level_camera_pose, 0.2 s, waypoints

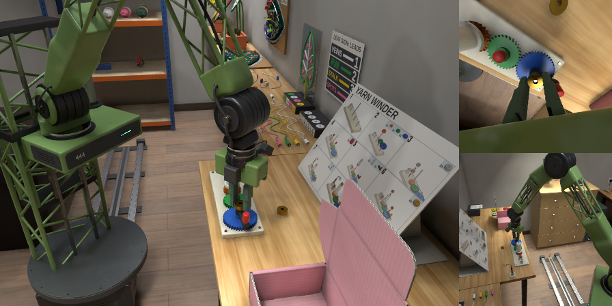R 27 525 688, 0 100 0, 82 0 -57, 25. Base. Camera 580, 0 48 88, 100 0 0
R507631422500600500582500443025 B500500500

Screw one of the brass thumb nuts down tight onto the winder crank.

R507631422500600500558500419016
